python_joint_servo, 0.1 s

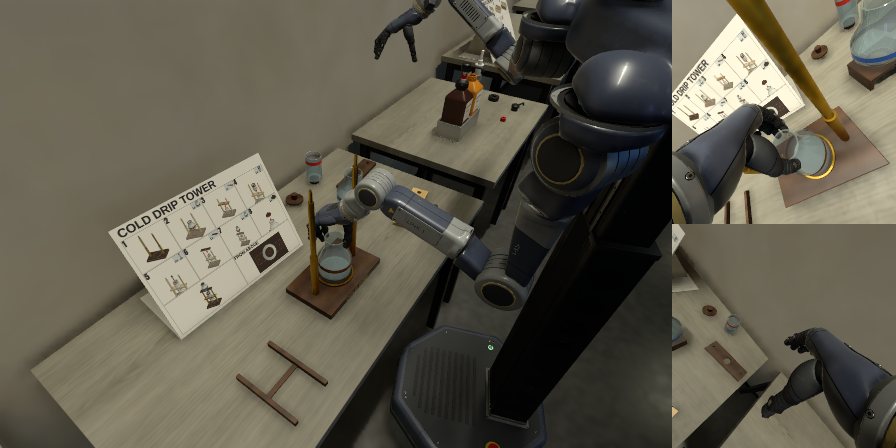R joints 86 70 -50 85 72 -90 -14, 434 -531 395, 0 0 -100, 100 0 0, 96, tips 15 -12 123, 21 106 124, 4 106 125, -13 107 122, -28 104 102. L joints -47 10 29 97 -4 -69 -3, 469 46 127, -1 2 -100, -94 34 2, 46, tips 18 -17 127, 21 -78 126, 3 -78 127, -12 -93 122, -28 -92 108. Torso joints 677. Base. Camera 279 718 794, 20 -72 -66, -96 -27 0
right.servo_j([1.500, 1.225, -0.866, 1.480, 1.254, -1.563, -0.251])
right.gripper.move(0.096)
right.move_thumb(0.015, -0.012, 0.123)
right.move_index(0.021, 0.106, 0.124)
right.move_middle(0.004, 0.106, 0.125)
right.move_ring(-0.013, 0.107, 0.122)
right.move_little(-0.028, 0.104, 0.102)
left.servo_j([-0.823, 0.174, 0.507, 1.686, -0.068, -1.209, -0.052])
left.gripper.move(0.046)
left.move_thumb(0.018, -0.017, 0.127)
left.move_index(0.021, -0.078, 0.126)
left.move_middle(0.003, -0.078, 0.127)
left.move_ring(-0.012, -0.093, 0.122)
left.move_little(-0.028, -0.092, 0.108)
torso.move(0.677)
base.move(0.000, 0.000, 0.000)

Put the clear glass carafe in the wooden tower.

left.servo_j([-0.822, 0.171, 0.507, 1.676, -0.066, -1.196, -0.052])
left.gripper.move(0.032)
left.move_thumb(0.017, -0.036, 0.124)
left.move_index(0.021, -0.069, 0.125)
left.move_middle(0.004, -0.067, 0.124)
left.move_little(-0.028, -0.094, 0.107)
